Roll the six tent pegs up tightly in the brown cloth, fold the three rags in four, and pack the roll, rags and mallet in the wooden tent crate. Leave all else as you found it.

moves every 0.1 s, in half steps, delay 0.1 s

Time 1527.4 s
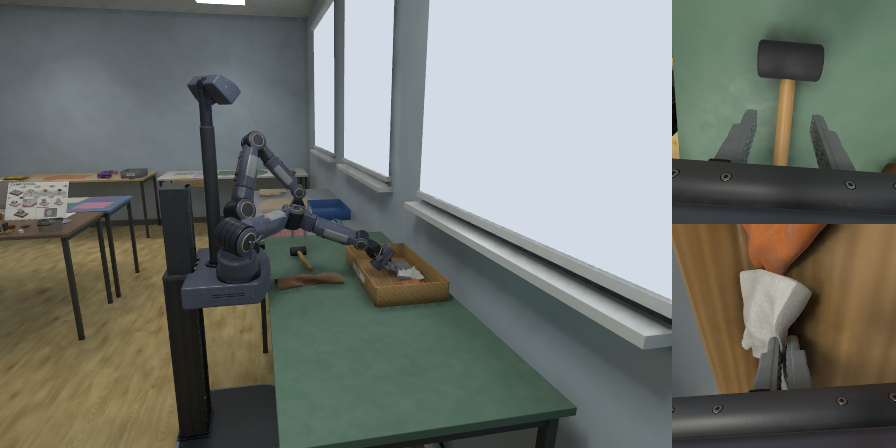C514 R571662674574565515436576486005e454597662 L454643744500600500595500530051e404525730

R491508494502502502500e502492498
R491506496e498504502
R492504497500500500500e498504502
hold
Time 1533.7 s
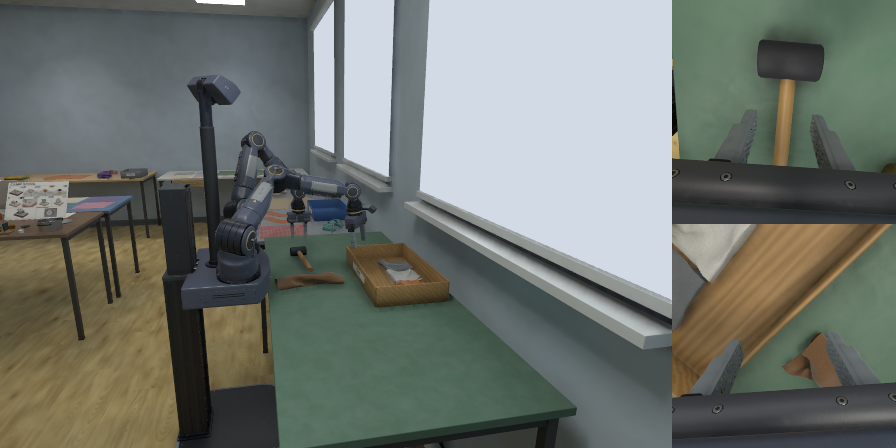C514 R524627663514599503454509412080e439557657 L454643744500600500595500530051e404525730

R445510500497468506500
R445510502495468505503
R447508502495468505500
R445510502497468506504
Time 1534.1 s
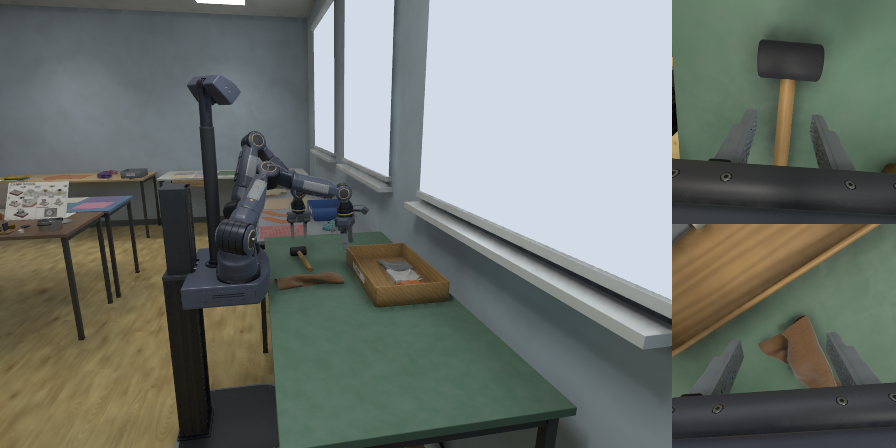C514 R513629664509600503476505403080e432553657 L454643744500600500595500530051e404525730

R443510500497468506500
R443510500497468508500
R445510502497466508500
R447510502497466506500
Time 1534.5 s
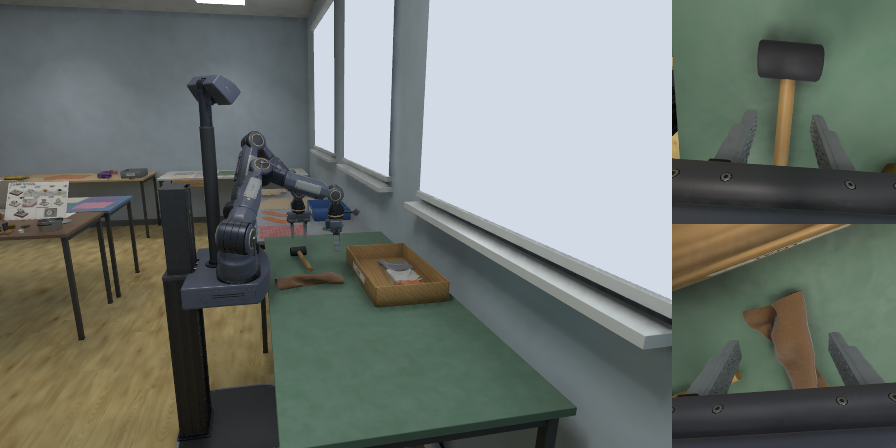C514 R501632665504600502500502400084e425550657 L454643744500600500595500530051e404525730

R447510500495468505500e465494500
R455506500497476504500e473498501
R478502498500488502500
R494500499
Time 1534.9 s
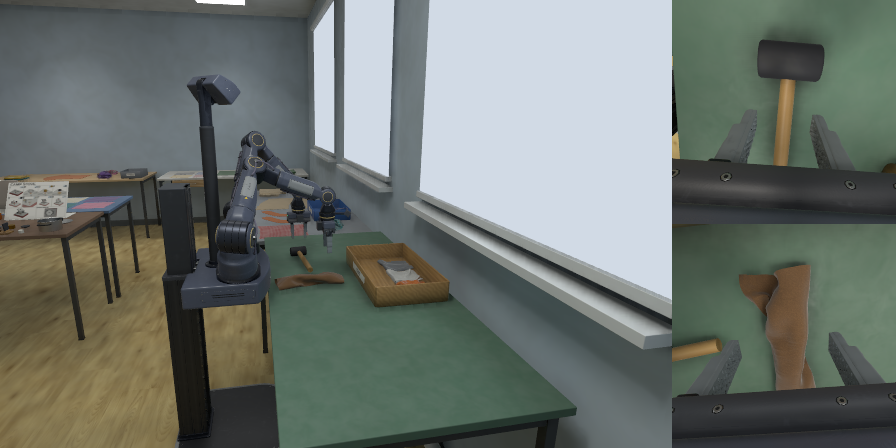C514 R491633666501600500520500402084e418548656 L454643744500600500595500530051e404525730

hold
hold
hold
R481516492
R461534489500500500497
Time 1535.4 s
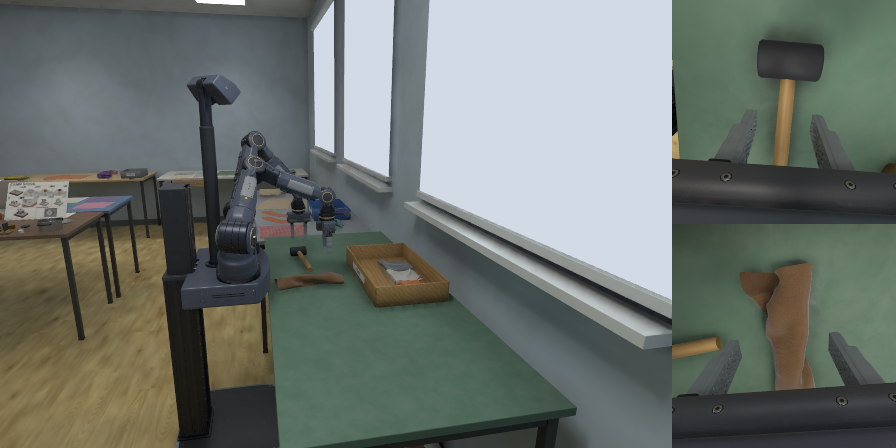C514 R491634666500600500521500402084e418548656 L454643744500600500595500530051e404525730

R454542487
R453544489
R454544487
R454544487500502502496
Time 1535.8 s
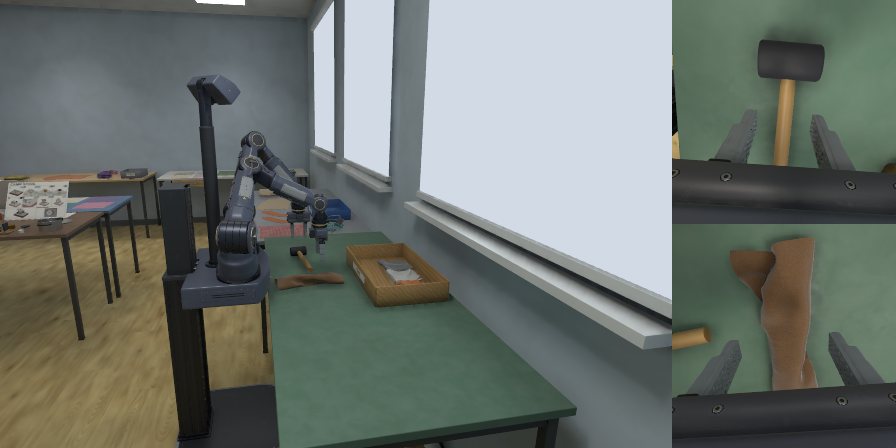C514 R483642664500600500521500402082e412549657 L454643744500600500595500530051e404525730

R457544488
R461548491500500500500
R465552492e483524513
R473550493
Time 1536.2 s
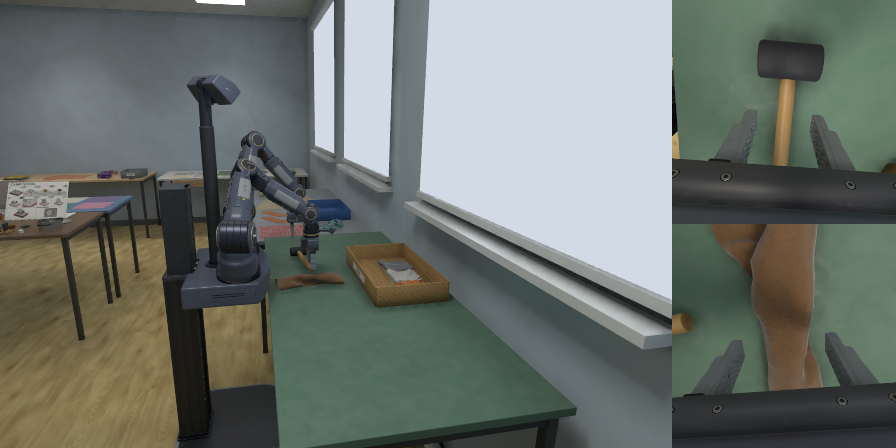C514 R474652662500600500520500402078e408551658 L454643744500600500595500530051e404525730

R485532493
hold
R498498498
hold
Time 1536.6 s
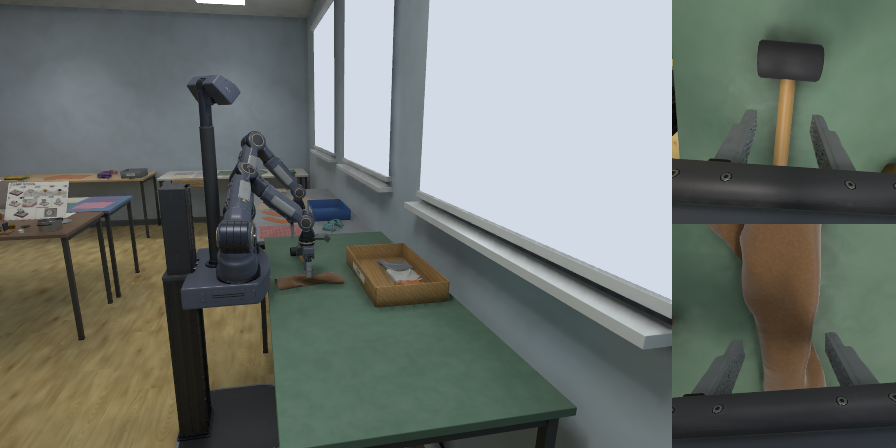C514 R470659661500600500520500402078e407554660 L454643744500600500595500530051e404525730

hold
hold
hold
R500500500
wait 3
R498502498
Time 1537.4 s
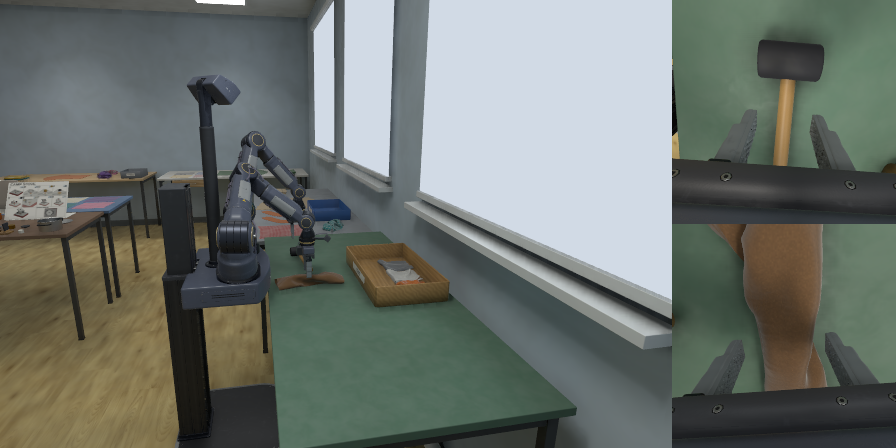C514 R470660661500600500520500402078e407554660 L454643744500600500595500530051e404525730

R498506498
R498508498
R496510497
R496512497
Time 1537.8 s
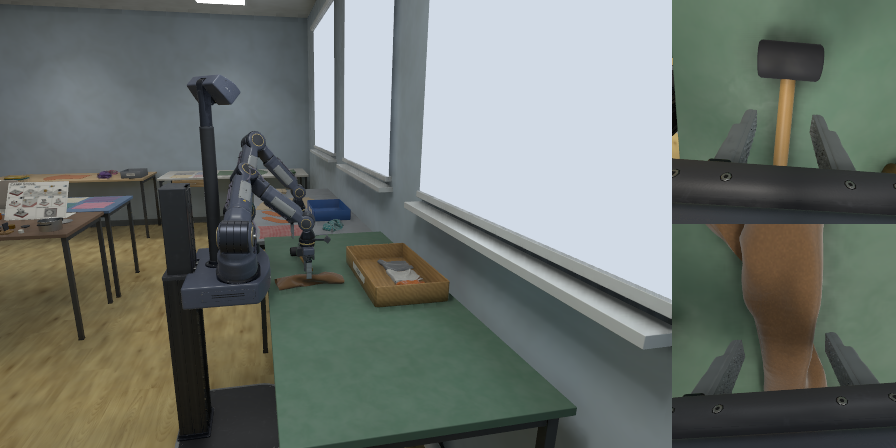C514 R470661661500600500520500402078e408555661 L454643744500600500595500530051e404525730

R498510498
R500510498
R498510498
R498510498
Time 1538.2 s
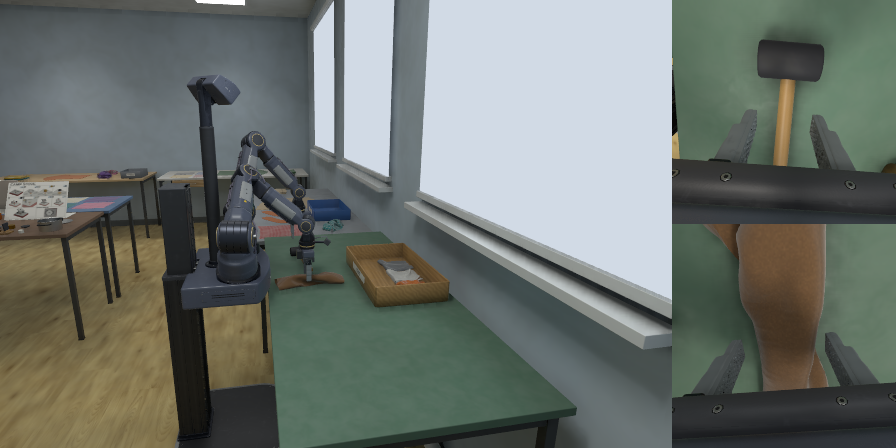C514 R470664661500600500520500402078e409556661 L454643744500600500595500530051e404525730

R498510498
R498512498500500500497
R498510498
R498510498
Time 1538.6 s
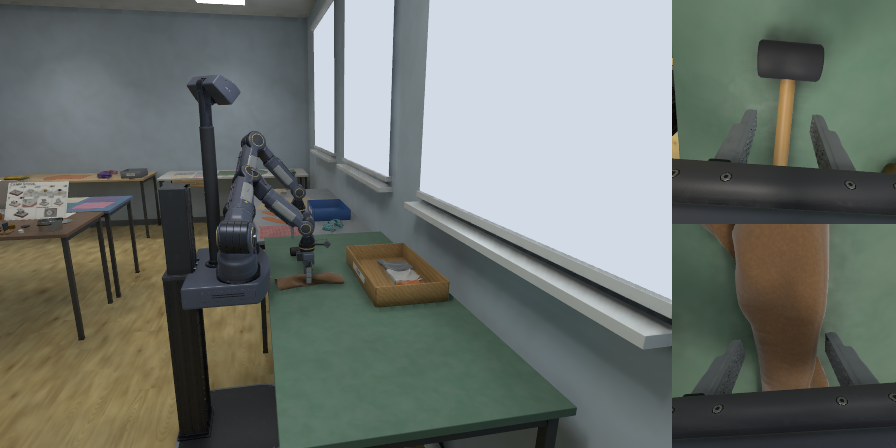C514 R470666661500600500520500402078e409558662 L454643744500600500595500530051e404525730

R498510498500500498496
R498510498500500500497
R498508498500500500496
R498508498500500500496
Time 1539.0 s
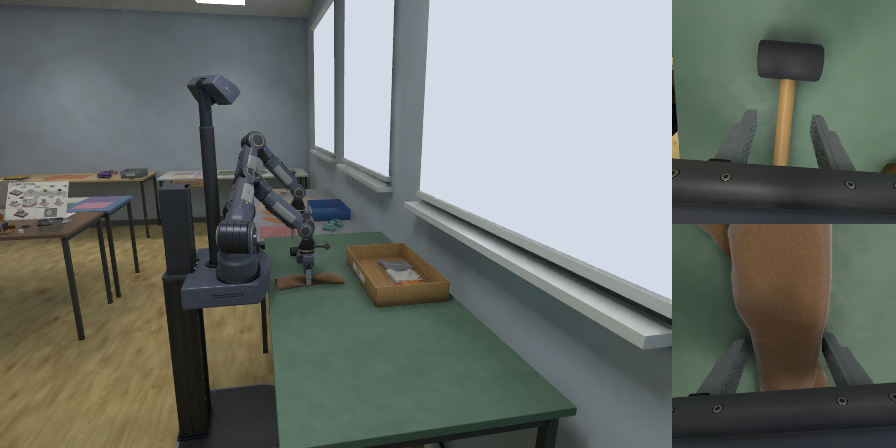C514 R470668661500600500520500402070e410559663 L454643744500600500595500530051e404525730

R498506498
hold
hold
R498500498502500500496
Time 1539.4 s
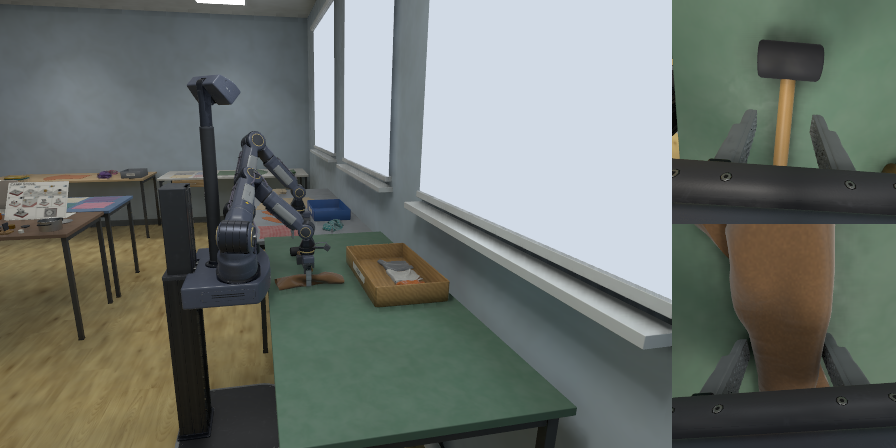C514 R470670661500600499520499402068e411560663 L454643744500600500595500530051e404525730

hold
R498500498500500500497
hold
R500498498500500498496
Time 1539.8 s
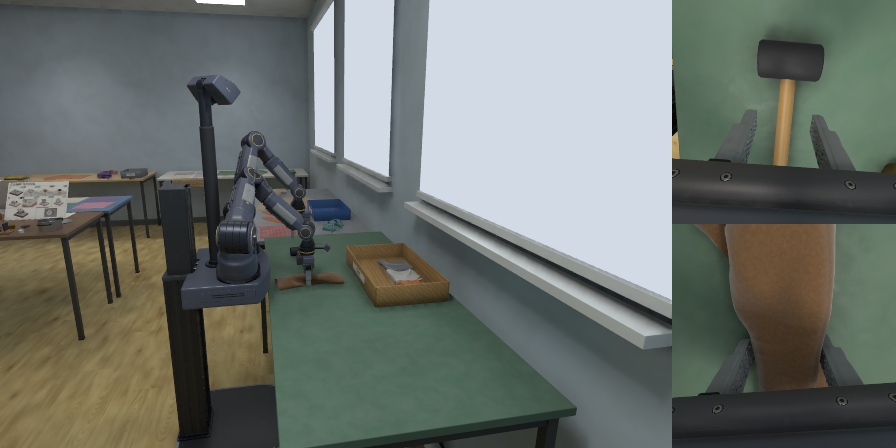C514 R470670661500600500520500402061e411559663 L454643744500600500595500530051e404525730

hold
R498498498500500500497
hold
hold
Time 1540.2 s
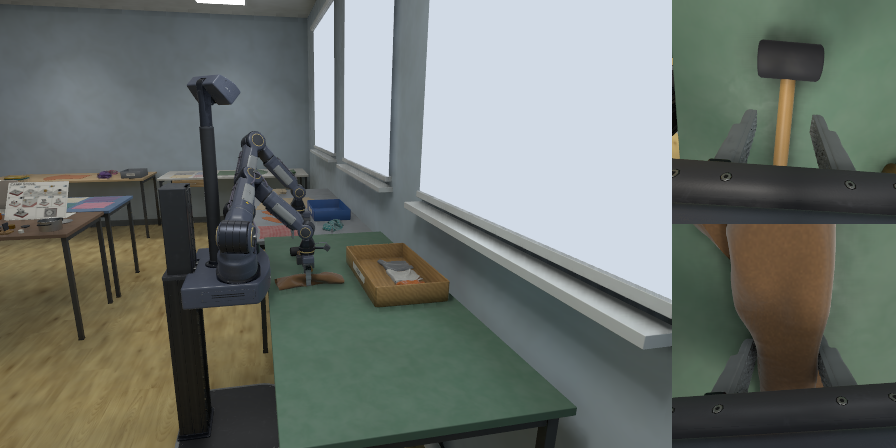C514 R470670661500600500520500402054e411559663 L454643744500600500595500530051e404525730

R498500498500500500497
R498500498500500500496
R498498498500500500496
hold
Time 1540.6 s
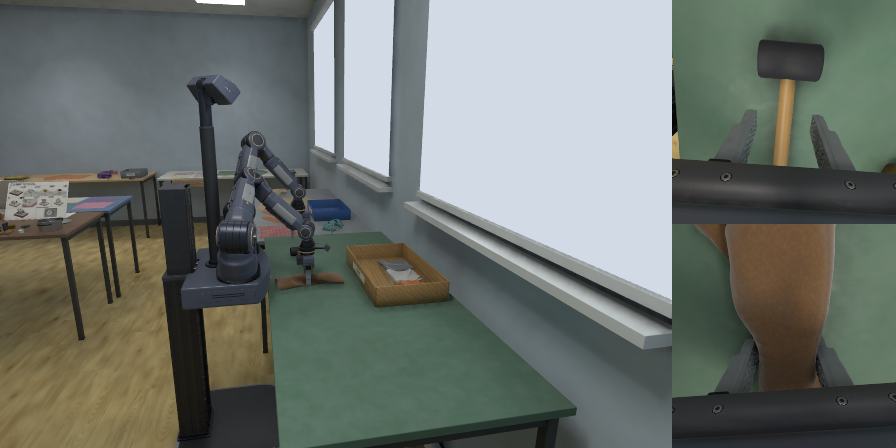C514 R470670661500600500520500402047e411560663 L454643744500600500595500530051e404525730

R498500498500500500496
R498500498
R498500498500500500496
hold
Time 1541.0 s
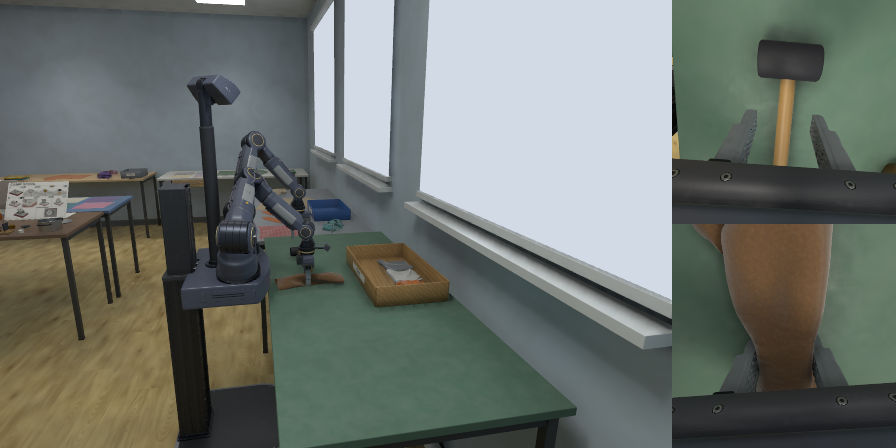C514 R470670661500600499520499402042e411560663 L454643744500600500595500530051e404525730

R500500498502500500496
hold
hold
hold
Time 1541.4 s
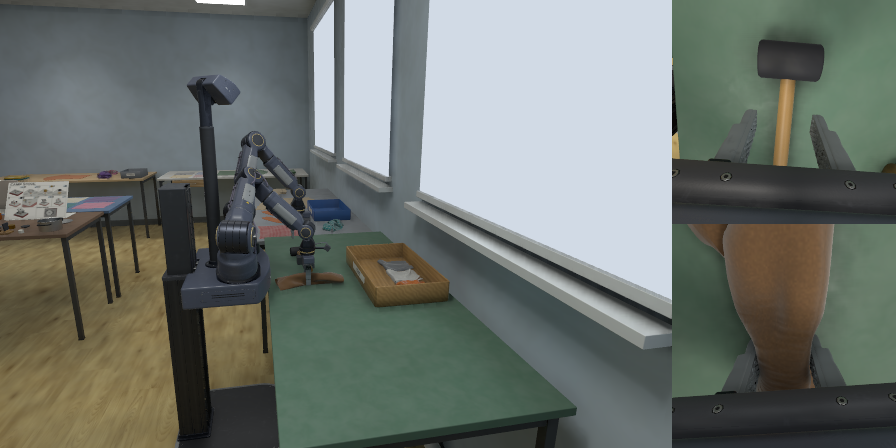C514 R470670661500600500520500402042e412559663 L454643744500600500595500530051e404525730

hold
hold
hold
hold
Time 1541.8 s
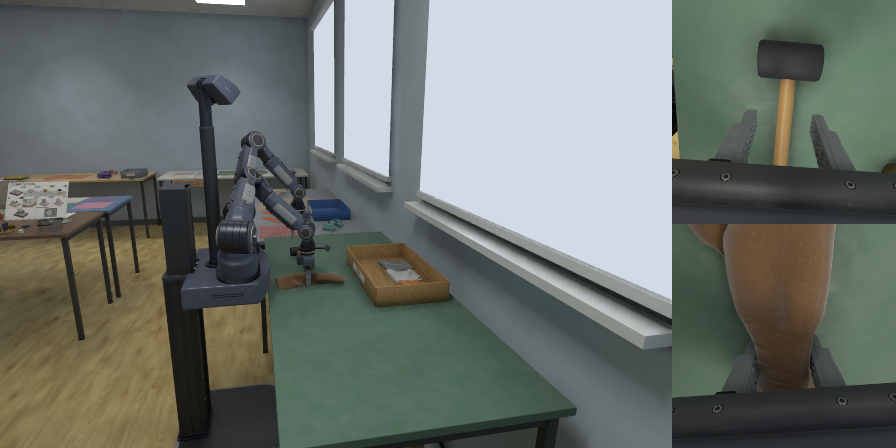C514 R470670661500600500520500402042e412559663 L454643744500600500595500530051e404525730

hold
hold
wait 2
R498496498500500498505
R500492498
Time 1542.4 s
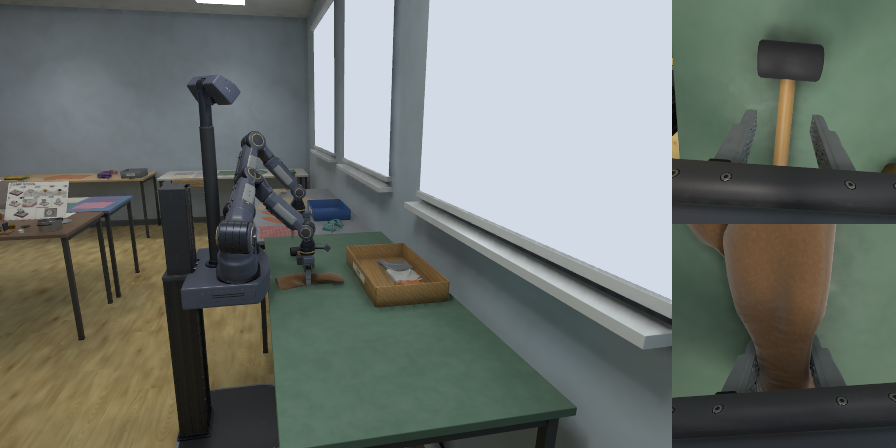C514 R470670661500600500520500402042e412559663 L454643744500600500595500530051e404525730

R500490498500500500500
R500490500
R502492500
R502490500
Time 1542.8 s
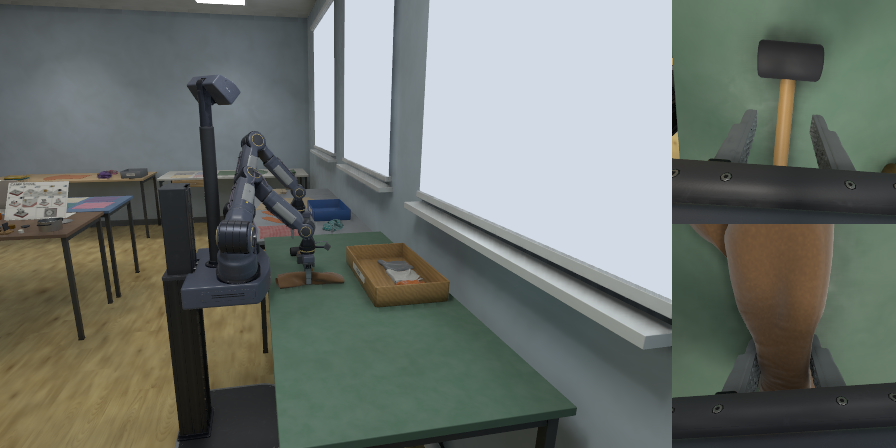C514 R470668661500600500520500402042e411559663 L454643744500600500595500530051e404525730

R504486499
R508482499
R510482500
R510482500
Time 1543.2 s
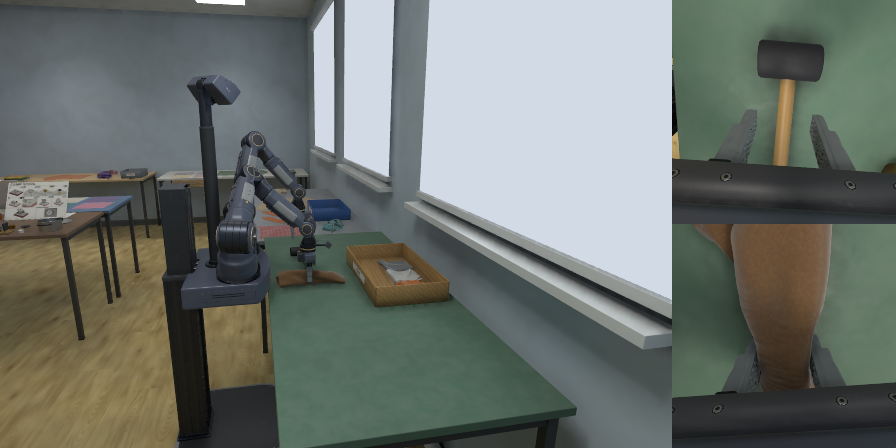C514 R472666662500600500520500402042e411558662 L454643744500600500595500530051e404525730

R510482500
R510480500
R510476500e496498499
R510472500
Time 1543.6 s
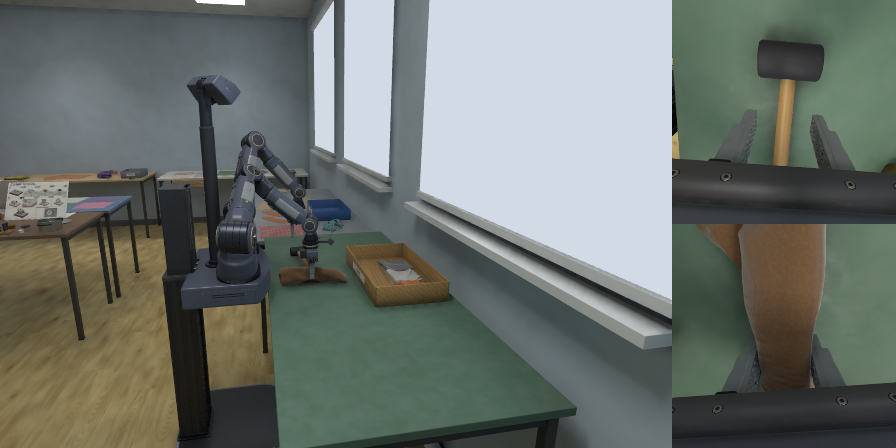C514 R474662662500600500520500402041e412556661 L454643744500600500595500530051e404525730

R510470502
R510470502
R510470500
R510470500
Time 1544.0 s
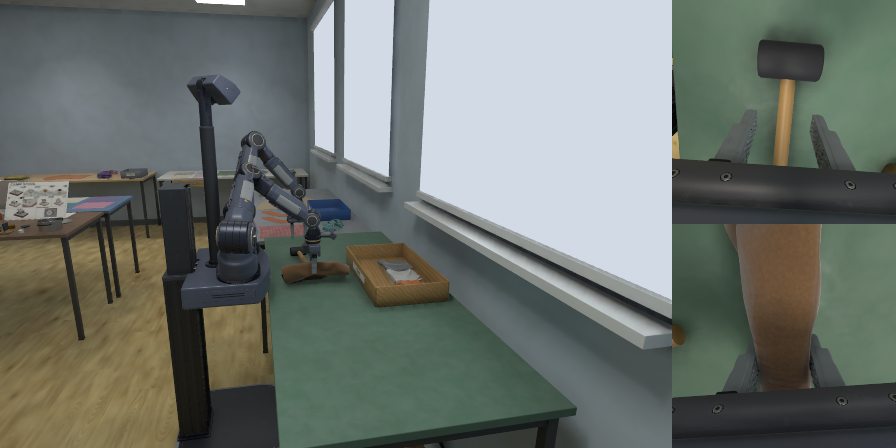C514 R477657663500600500520500402041e412555661 L454643744500600500595500530051e404525730

R510470500
R508472499
R504482499
hold
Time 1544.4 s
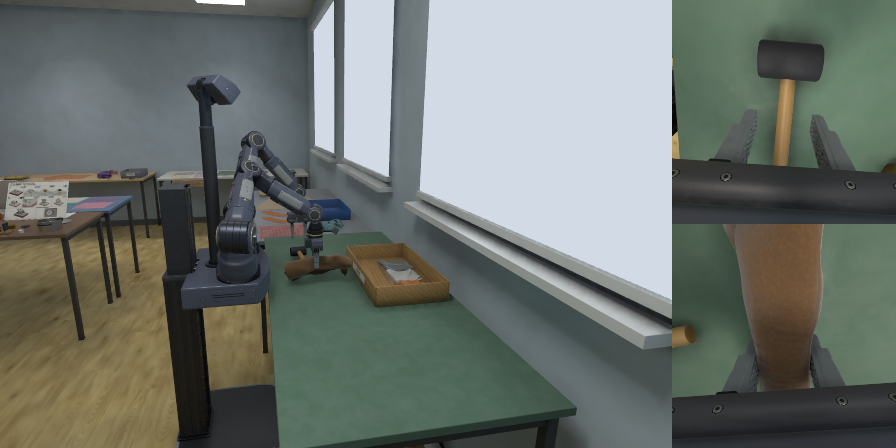C514 R479651663500600500520500402041e412552659 L454643744500600500595500530051e404525730

hold
hold
hold
hold
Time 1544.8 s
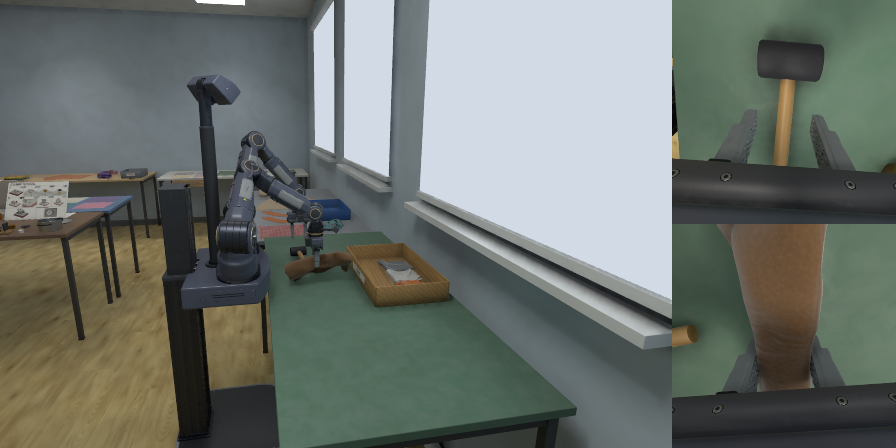C514 R479650663500600500520500402041e412552659 L454643744500600500595500530051e404525730

hold
hold
hold
hold
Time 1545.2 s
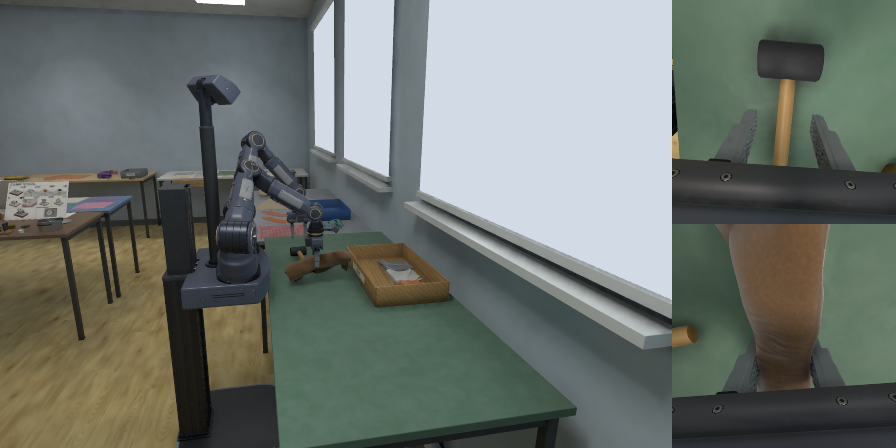C514 R479650663500600500520500402041e412552659 L454643744500600500595500530051e404525730

hold
hold
hold
R513478494500490500500
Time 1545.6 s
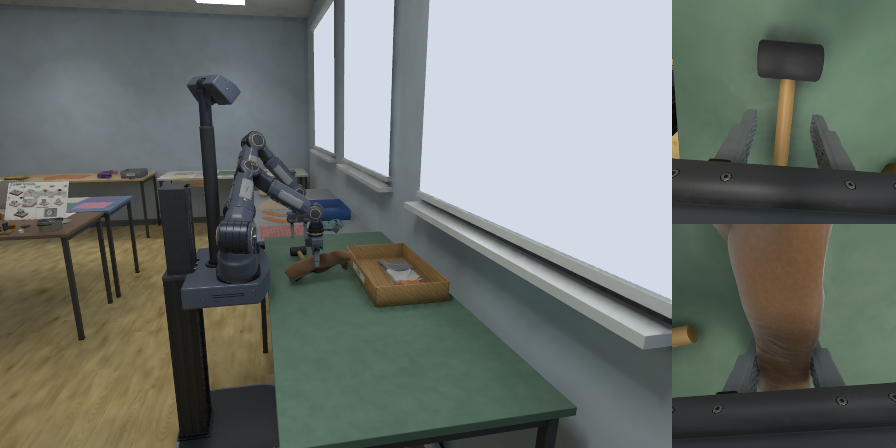C514 R479650663500600500520500402041e412552659 L454643744500600500595500530051e404525730

R528460491500478500500
R537450488500472500500
R533454488500472500500
R533452488500474500500
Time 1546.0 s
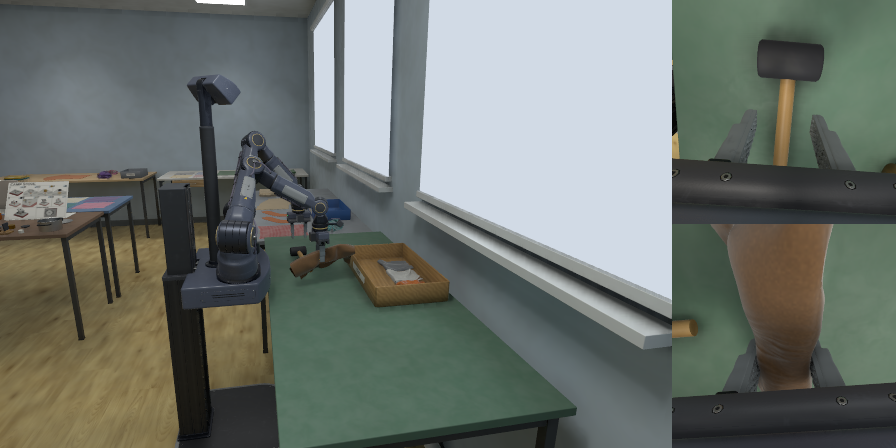C514 R485643662500600500535500406041e415548657 L454643744500600500595500530051e404525730

R532454490500474500500
R534460490500474500500
R534468490500474500500
R534476490500474500500e528496493
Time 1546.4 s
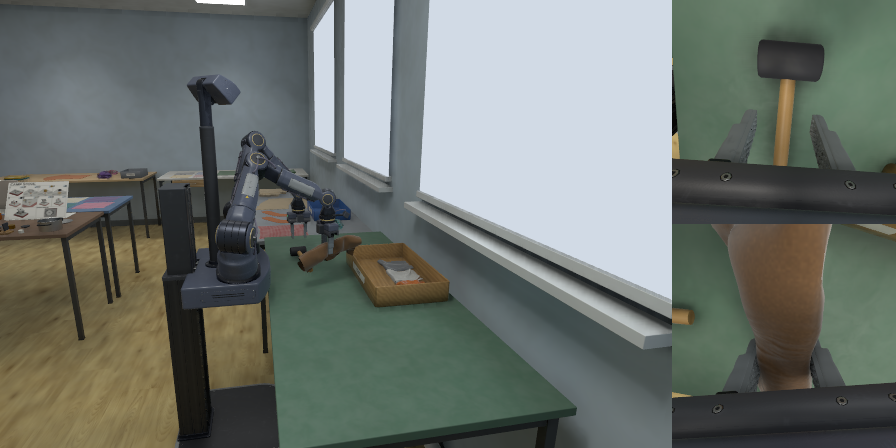C514 R493634660500600500553500415041e421543653 L454643744500600500595500530051e404525730

R532484492500474500500
R534488492500472500500
R534488492500474500500
R534486490502474498500
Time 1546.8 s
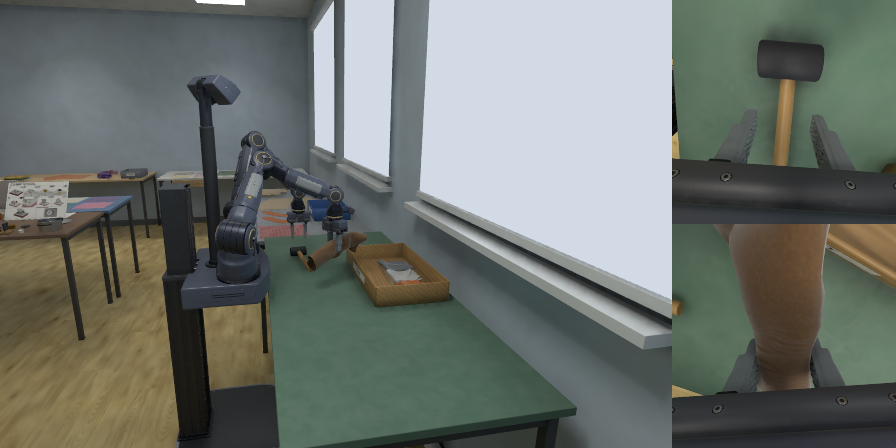C514 R500631658500600500569500427041e427542651 L454643744500600500595500530051e404525730

R534486490502474498500
R534486492500474500500
R534488492500474500500
R534488492500474500500
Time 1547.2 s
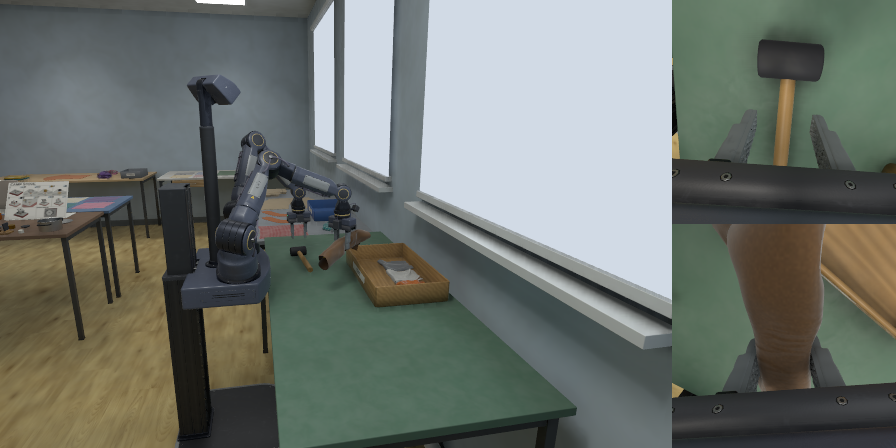C514 R508629657500600500582500442041e435541648 L454643744500600500595500530051e404525730

R532486492500474500500
R532486490500474500500
R534486490500474498500
R534488492500474498500
